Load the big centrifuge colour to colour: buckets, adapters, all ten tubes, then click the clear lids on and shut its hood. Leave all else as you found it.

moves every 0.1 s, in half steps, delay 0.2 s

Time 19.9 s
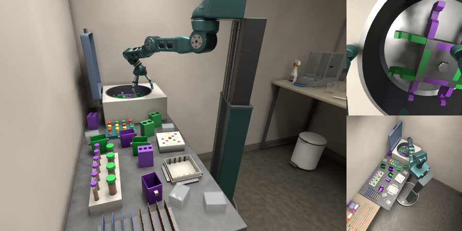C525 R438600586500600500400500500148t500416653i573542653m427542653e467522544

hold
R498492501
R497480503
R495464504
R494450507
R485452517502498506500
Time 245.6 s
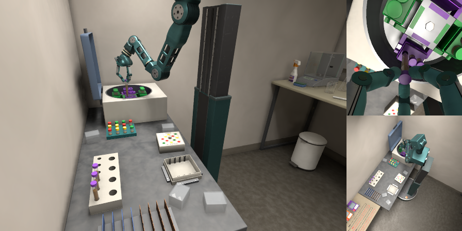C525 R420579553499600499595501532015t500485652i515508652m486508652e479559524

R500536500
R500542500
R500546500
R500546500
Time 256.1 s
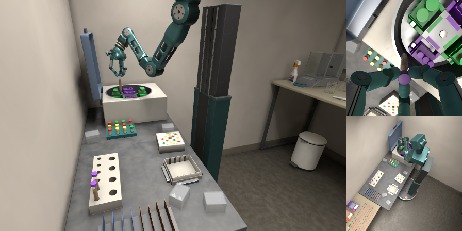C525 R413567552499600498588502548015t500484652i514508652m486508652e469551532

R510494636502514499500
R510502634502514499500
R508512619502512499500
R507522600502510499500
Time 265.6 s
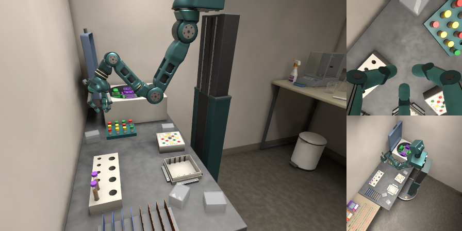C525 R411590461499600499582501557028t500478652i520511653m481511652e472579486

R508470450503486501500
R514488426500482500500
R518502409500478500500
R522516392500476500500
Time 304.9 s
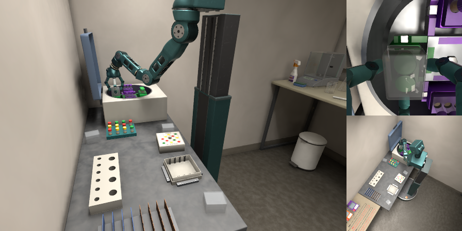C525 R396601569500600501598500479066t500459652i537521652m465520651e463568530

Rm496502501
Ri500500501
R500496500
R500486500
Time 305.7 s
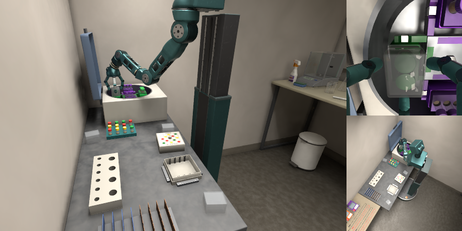C525 R395598569500600501598500479076t500454652i540523653m460523652e462566531

R528458457500482500500i501500500
R545478433500470500500
R557494415499462498500
R566510401499456498500
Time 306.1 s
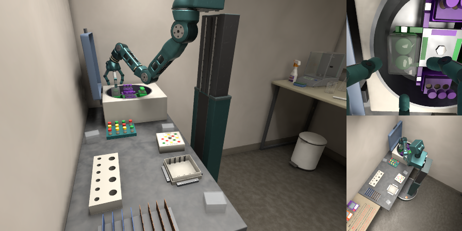C525 R399588564500600501599500486077t500453652i541523652m460523652e462567530

R573518390499452498500
R577524384499450498500
R576528382497450499500
R574532383498450501500
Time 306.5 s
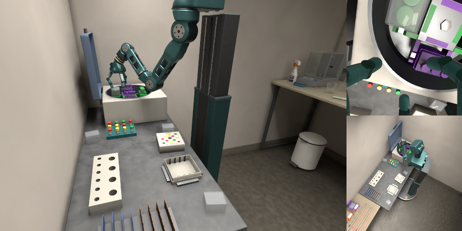C525 R412589545500600502599500516077t500453652i541524652m460523652e471576521

R574536383498450501500
R574536383499450503500
R573534381499450503500
R574532383498448501500
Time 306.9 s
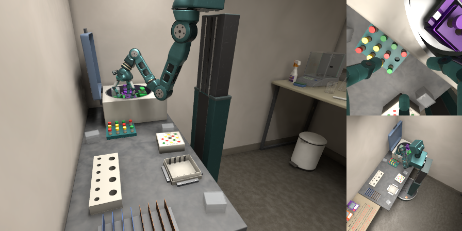C525 R427595521498600502587501549077t500453652i541524652m460523652e485584509

R576528382497446499500
R579524383499442498500
R577522384499440496500
R577522384498438494500
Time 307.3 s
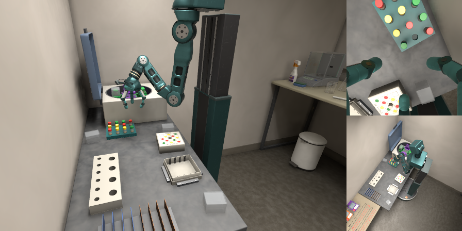C525 R443601497496600501563501578077t500453652i541524653m460523652e503588499

R579520383499436492500
R581514384499434492500
R584508387498436494500
R590506389497438497500
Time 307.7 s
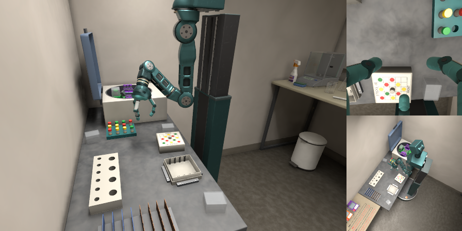C525 R459605474499600501524499597077t500453652i541524653m460523652e515588499

R592506391496440500500
R592508391496442500500
R592510389497442499500
R589512388497442499500
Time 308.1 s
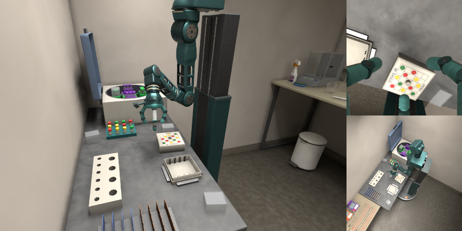C525 R477606451500600501480499598077t500453652i541524653m460523652e514588502

R588512386497442499500
R588512386499442498500
R590514385499442498500
R588516386499442496500
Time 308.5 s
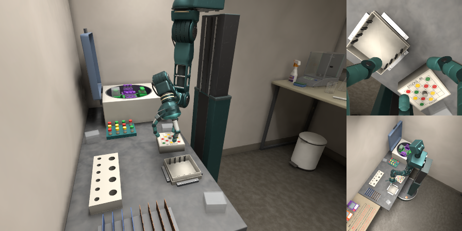C525 R498609426499600501438499578077t500453652i541524653m460523652e506588488

R586520386499444496500
R586522386497444499500
R587526388497444499500
R586532391497444499500
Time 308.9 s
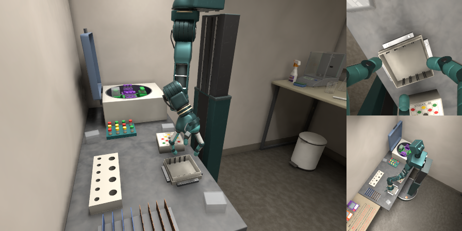C525 R514612406499600501414499551077t500453652i541524653m460523652e506585473

R582536397497448497500
R570542410497456497500
R556548429499464498500
R536554454499476498500
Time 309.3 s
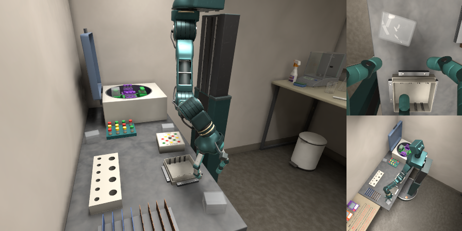C525 R531618385499600500401499515077t500453652i541524653m460523652e511575451

R519556473497486499500
R508550488
R503536497
R502518499
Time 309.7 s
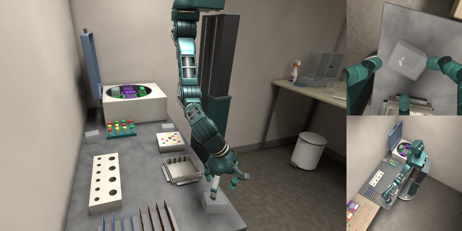C525 R540629374500600500400500496077t500453652i541524653m460523652e515565438

R500508500
hold
hold
R498506501500498500500
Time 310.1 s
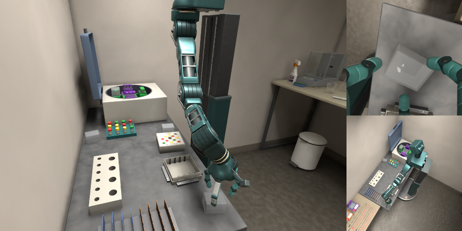C525 R540634373500600500400500495077t500453652i541524653m460523652e516563437

R494514502
R494524502
R494532502
R496528501
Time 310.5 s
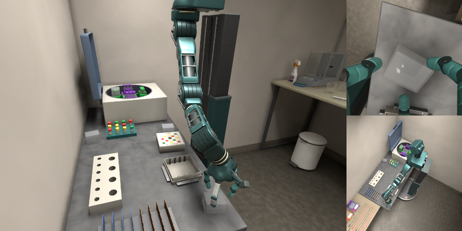C525 R540635373500600500400500495077t500453652i541524653m460523652e516563437

R498520501t500502500i498499500m502499500
R500510500t500505500i496497500m504498500
Rm504498500
Rt500504500i496497500m504498500
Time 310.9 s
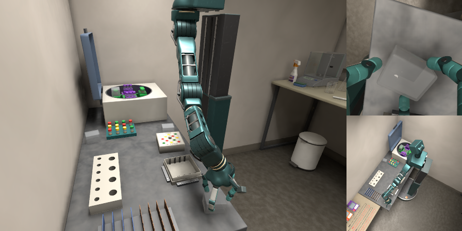C525 R539641374500600500400500495075t500454652i540523653m461523652e515561435

R500500500t500504500i496497500m504498500
Rt500504500i496497500m504498500
Rt500503500i495497499m504497499
Rt500509498i487493496m513493496
Rt500515496i480488493m520488493
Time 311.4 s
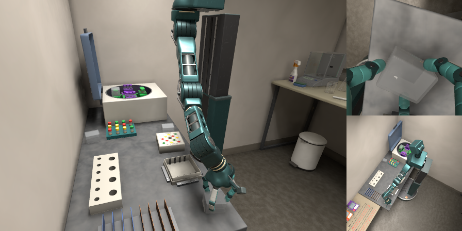C525 R539641374500600499400500495066t500459652i536521653m464521653e515561435

Rt500516496i479488493m521488493
Rt500515496i479488493
R500492500
R500482500
R500464500
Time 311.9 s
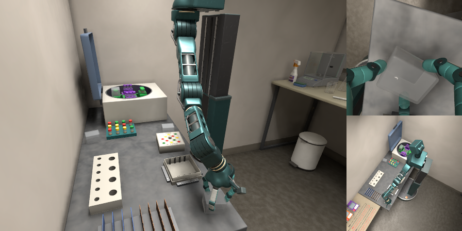C525 R539641374500600500400500495062t500461652i535520652m466520652e515561435

R497448503500502500500
R488434513500508500500
R477430528500514500500
R463426547502524499500
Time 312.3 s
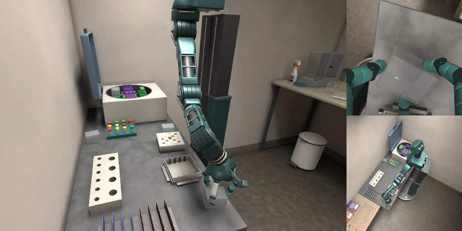C525 R539633374500600499400500496062t500461652i535520652m466520652e515564438

R450426563503532501500
R438428576503540501500
R429430586501546502500
R423436593502550499500
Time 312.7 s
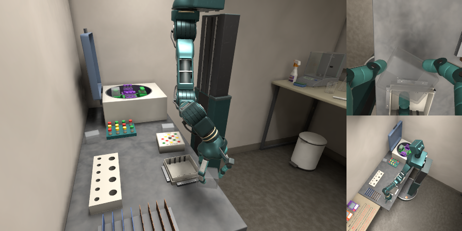C525 R530618384500600500401500514062t500461652i535520652m466520652e511574449

R420444596502552499500
R417458600503554501500
R414472603503556501500
R411484606502558499500
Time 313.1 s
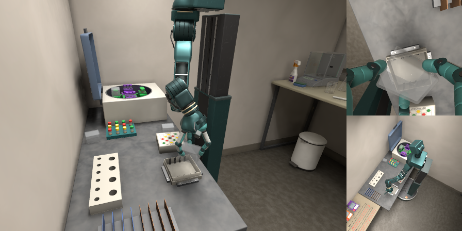C525 R512604406500600499415500552062t500461652i535520652m466520652e505584469

R409492607500560500500
R407496608501560502500
R407498608501558502500
R406502604503558501500
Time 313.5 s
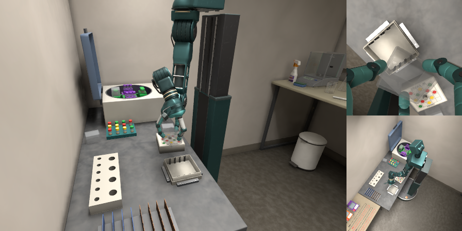C525 R496601425501600499439501579062t500461652i535520652m466520652e504587483

R405506602503560501500
R403508603502562499500
R403508603502562499500
R404506605503564501500
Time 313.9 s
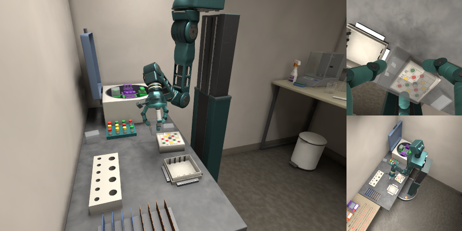C525 R476602446501600499476501597062t500461652i535520652m466520652e507589496

R409502607501566504500
R413494612502566506500
R419486616500566506500
R422478619501564508500
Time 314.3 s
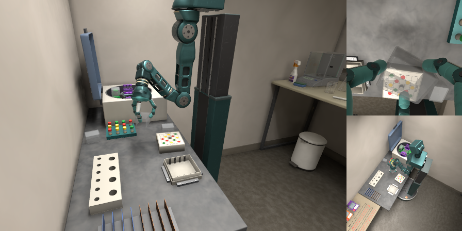C525 R455602470500600498528502596062t500461652i535520652m466520652e508589498

R424474618501562508500
R424472618501556508500
R424470618500550506500
R424468618500544504500
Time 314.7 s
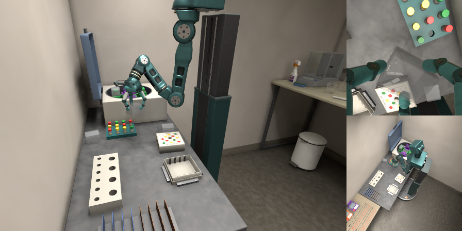C525 R442598491495600498562504578062t500461652i535520652m466520652e502588499

R427464621500542504500
R435466624501536502500
R443468628500530500500
R451470633499524498500i479489493m521489493
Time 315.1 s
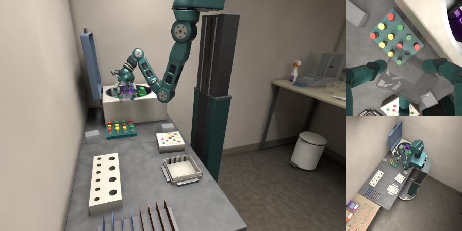C525 R427591515492600499583507555062t500461652i535520652m466520652e487585507

R459472636501520497500i479489493m521489493
R466472638501514497500i479489493m521489493
R473472638500510496500i479489493m521489493
R482470638502508493500i479489493m521489493
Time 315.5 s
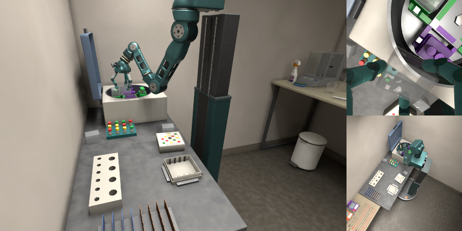C525 R418585542494600499591505541062t500461652i535520652m466520652e475578521

R486470639502506493500i479489493m521490493
R487476636502504495500i479489493m521490493
R484484633501504497500i479489493m521490493
R481496621502506499500i479489493m521490493
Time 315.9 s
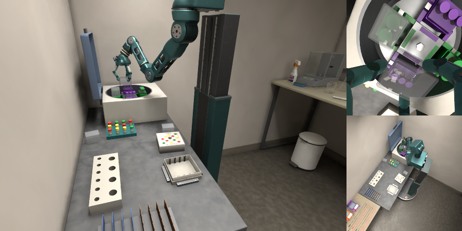C525 R414579570499600499593501537062t500461652i535520652m466520652e467565539

R482508606503506501500i479490493m521490493
R484526579503504501500i479490493m521490493
R489538554503504501500t500515495i479490493m521490493
R494540528i479490493m521490493
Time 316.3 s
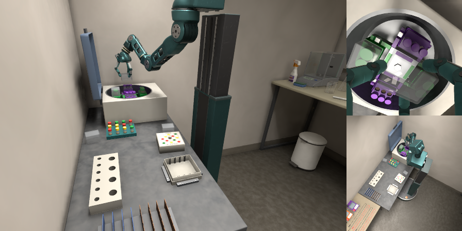C525 R410580594500600499594500533062t500461652i535520652m466520652e464551552

R496534512i479490494m521490494
R499522503t500515496i479490494m521490494
Ri479490494m521490494
Ri478490493m521490493
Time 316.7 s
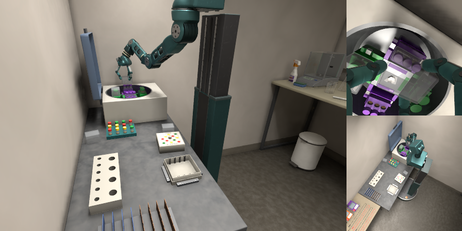C525 R409587599500600500595500532062t500461652i535520652m466520652e464548555

Ri478490493m521490493
R500500500i478490493m521490493
R503504501i478490494m521490494
R506508504i478490494m521490494
R506512504i478490493m521490493
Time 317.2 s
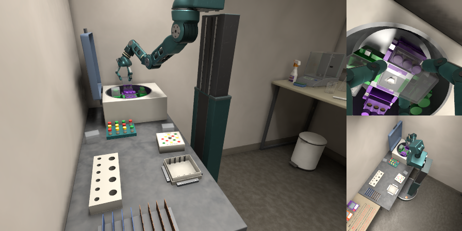C525 R409588599500600500595500532062t500461652i535520652m466520652e465549555

R503512501i478490493m521490493
R500514500i478490493m521490493
R499518498i478490493m521490493
R499520498i478490493m522490493
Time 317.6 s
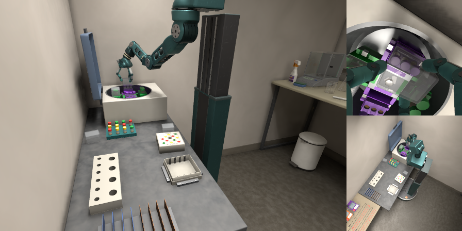C525 R410591600500600500595500532062t500461652i535520652m466520652e465550555

R500522500i478490493m522490493
R500520500i478490493m522490493
R500518500i478490493m522490493
R500516500i478490493m522490493
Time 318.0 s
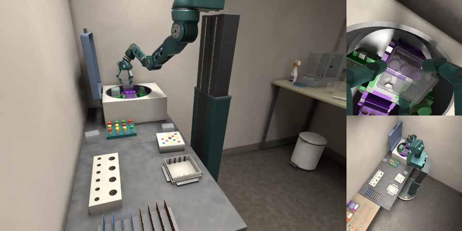C525 R410595600500600500595500532062t500461652i535520652m466520652e466550554

R500514500i478490493m522490493
R500510500i478490493m522490493
R502510499i478490493m522490493
R502512499i478491493m522490493
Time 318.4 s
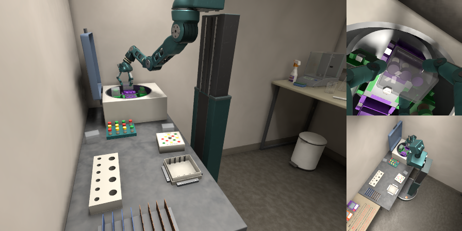C525 R409598600500600500595500532062t500461652i535520652m466520652e466551554

R500512500i478491493m522490493
R500510500i478491493m522491493
R500510500i478491493m522491493
R500514500i478491493m522491493
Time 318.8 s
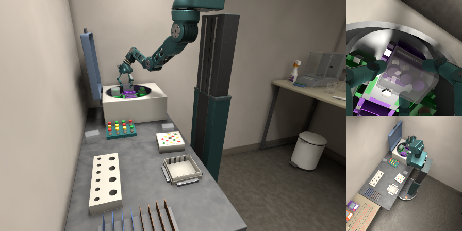C525 R410600600500600500595500532062t500461652i535520652m466520652e466552554

R500518500i478491493m522491493
R500522500i478491494m522491494
R500524500i478491494m522491494
R500526500i478491494m522491494
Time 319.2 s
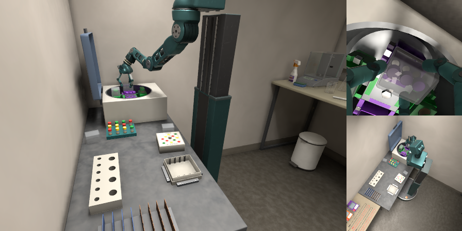C525 R409601600499600500595500532062t500461652i535520652m466520652e466551554

hold
hold
R502512499
R502502499t500511498i484491496m515491496
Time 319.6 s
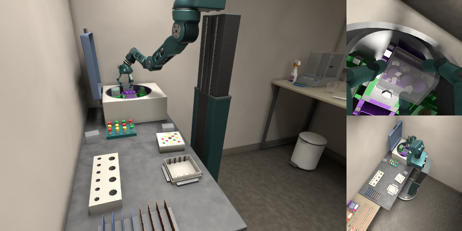C525 R409601600499600501595501532062t500462651i535520652m466520652e466551554

Rt500504499i494497499m505497499
R502502499t500499500i501500500m499500500
Rt500499500
Rt500499500i501501500m499501500
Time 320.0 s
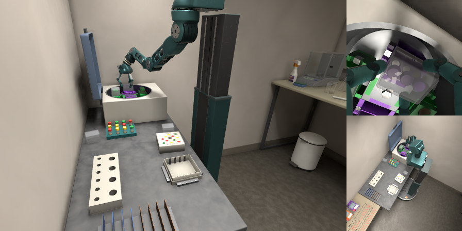C525 R409601600500600500595500532064t500461652i535520652m465520652e466552553

Rt500498500i501501500m498501500
Rt500496500i503502500m496502500
Rt500495500i504502500
hold
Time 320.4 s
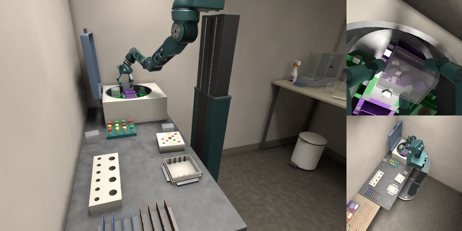C525 R410601600500600500595500532069t500458652i537522652m463521652e466552553

Ri501501500
R500496500
R498486501
R498472501
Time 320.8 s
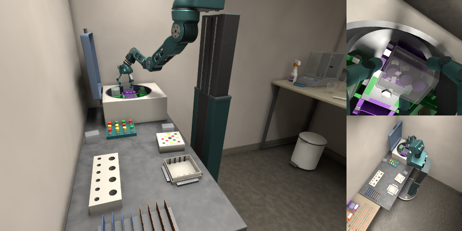C525 R410601599500600500595500532076t500454652i540523652m461523652e466552553

R499454498
R500442489501496502500t500498500i501501500m498501500
R502446471501490502500
R502458450500484504500
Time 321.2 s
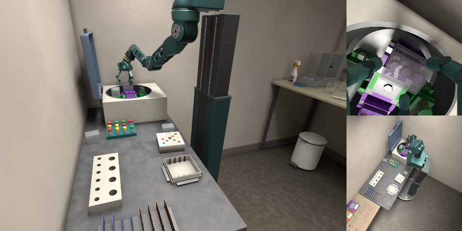C525 R410594599500600500595500532076t500454652i540523652m460523652e466551554

R502476424502478506500
R502490400503472507500
R502504379503464507500t500500501
R501512366504460509500
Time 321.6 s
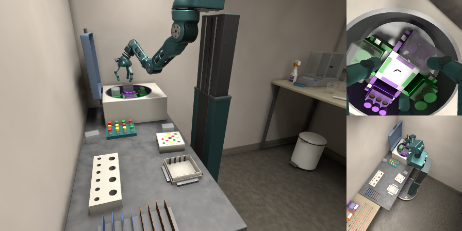C525 R410586585495600502589504546079t500452652i541524652m459524652e467559547

R501520360504460511500
R499522361504460511500
R497524361504460511500
R494524360507458512500
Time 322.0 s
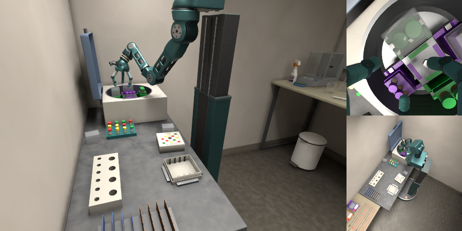C525 R410589560488599503574507567079t500452653i541524652m459524652e470569536

R492526361507456512500
R491528364508454510500
R485532368509454507500
R476540374510454505500
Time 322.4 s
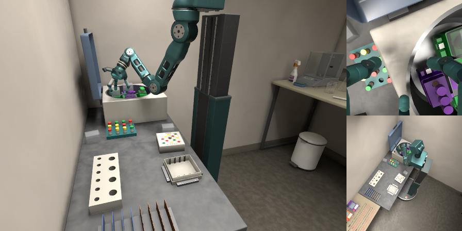C525 R409594532478597504550508586079t500452653i541524652m459524652e475578520

R462554382510454503500
R451566392507458502500
R444578402507460502500
R441586411506462504500
